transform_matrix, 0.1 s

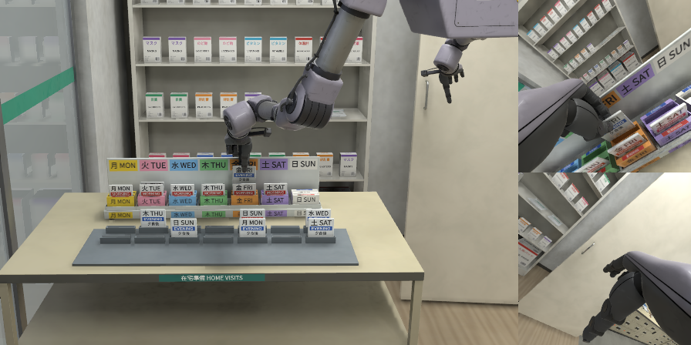R 768 -443 308, 25 -39 -89, 82 -40 41, 96, tips 15 -12 123, 26 105 124, 5 106 125, -16 106 122, -40 102 103. L 559 363 149, 13 -4 -99, -96 25 -13, 0, tips 15 -38 124, 21 -53 126, 5 -54 125, -12 -42 56, -28 -39 51. Base. Camera -1211 823 700, 92 -26 -30, -27 -96 0
right matrix: 0.515 0.819 0.252 0.768 0.829 -0.401 -0.389 -0.443 -0.218 0.410 -0.886 0.308; gripper: 0.096; thumb: 0.015 -0.012 0.123; index: 0.026 0.105 0.124; middle: 0.005 0.106 0.125; ring: -0.016 0.106 0.122; little: -0.040 0.102 0.103
left matrix: -0.252 -0.959 0.128 0.559 -0.968 0.250 -0.036 0.363 0.003 -0.133 -0.991 0.149; gripper: 0.000; thumb: 0.015 -0.038 0.124; index: 0.021 -0.053 0.126; middle: 0.005 -0.054 0.125; ring: -0.012 -0.042 0.056; little: -0.028 -0.039 0.051
base: 0.000 0.000 0.000

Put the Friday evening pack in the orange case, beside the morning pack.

left matrix: -0.239 -0.964 0.113 0.559 -0.971 0.236 -0.044 0.363 0.016 -0.120 -0.993 0.144; thumb: 0.017 -0.053 0.119; index: 0.020 -0.044 0.123; middle: 0.005 -0.048 0.122; little: -0.027 -0.039 0.051
